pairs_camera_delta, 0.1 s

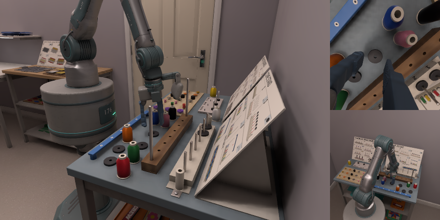R -22 45 804, 13 91 39, 98 -17 7, 50. Base. Camera 395, 1 -93 -37

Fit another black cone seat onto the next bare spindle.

position x=-1 y=+19 z=+7 rotation rx=-0.2 ry=+0.1 rz=+0.0 | base forward=+0 left=+0 turn_left=+0.0
